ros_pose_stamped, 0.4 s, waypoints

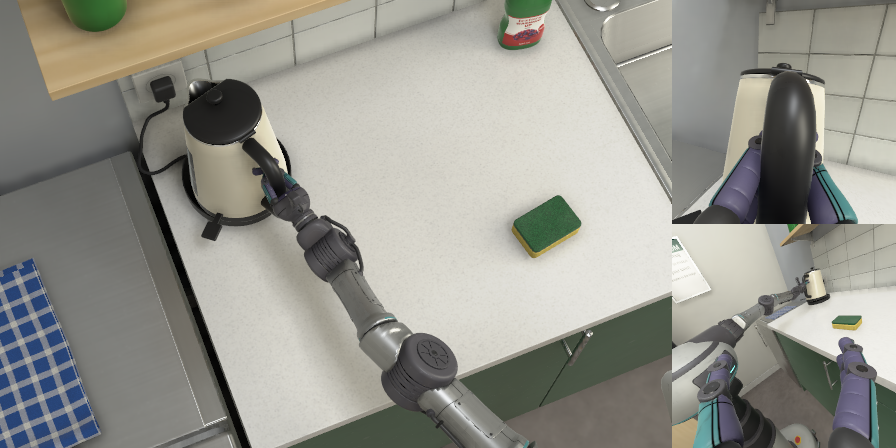R 361 -87 1121, -28 96 -7, 92 25 -29, 83, tips 0 -50 96, 8 49 97, -8 49 97. L 309 743 1089, 48 86 16, 87 -48 0, 0, tips 0 -13 89, 8 18 83, -8 18 84. Camera -338 330 2589, 37 17 -91, 40 -92 -1
right_pose: {position: {x: 0.3606, y: -0.0872, z: 1.1213}, orientation: {x: -0.518, y: -0.516, z: -0.325, w: 0.600}}
right_gripper: {position: 0.0832}
right_thumb: {thumb_x: 0.0000, thumb_y: -0.0498, thumb_z: 0.0961}
right_index: {index_x: 0.0076, index_y: 0.0490, index_z: 0.0969}
right_middle: {middle_x: -0.0076, middle_y: 0.0490, middle_z: 0.0969}
left_pose: {position: {x: 0.3094, y: 0.7428, z: 1.0893}, orientation: {x: -0.557, y: -0.329, z: -0.657, w: 0.387}}
left_gripper: {position: 0.0000}
left_thumb: {thumb_x: 0.0000, thumb_y: -0.0132, thumb_z: 0.0894}
left_index: {index_x: 0.0076, index_y: 0.0177, index_z: 0.0830}
left_middle: {middle_x: -0.0076, middle_y: 0.0180, middle_z: 0.0843}

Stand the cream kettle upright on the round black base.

right_pose: {position: {x: 0.3606, y: -0.0876, z: 1.1213}, orientation: {x: -0.518, y: -0.516, z: -0.325, w: 0.600}}
left_pose: {position: {x: 0.3107, y: 0.7436, z: 1.0834}, orientation: {x: -0.566, y: -0.334, z: -0.649, w: 0.383}}
left_thumb: {thumb_x: 0.0000, thumb_y: -0.0215, thumb_z: 0.0823}
left_index: {index_x: 0.0076, index_y: 0.0258, index_z: 0.0746}
left_middle: {middle_x: -0.0076, middle_y: 0.0260, middle_z: 0.0758}
